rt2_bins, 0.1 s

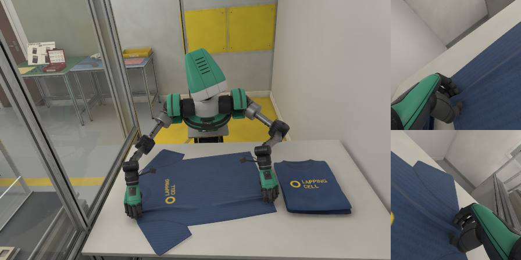R 730 -359 15, 1 1 -100, 100 7 1, 25, tips 16 32 122, 21 70 125, 4 74 125, -12 73 122, -27 75 109. L 689 239 14, 1 0 -100, -100 -8 -1, 23, tips 16 -33 121, 21 -69 124, 4 -73 124, -12 -73 122, -28 -75 109. Base. Camera 1578 -23 977, -85 -4 -53, 1 100 -8

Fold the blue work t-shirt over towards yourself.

0 128 128 128 128 128 128 200 128 126 130 128 128 128 128 127 128 128 126 128 128 127 128 128 128 128 128 128 128 196 128 130 129 128 127 128 128 128 128 128 129 128 128 129 128 128 128 128
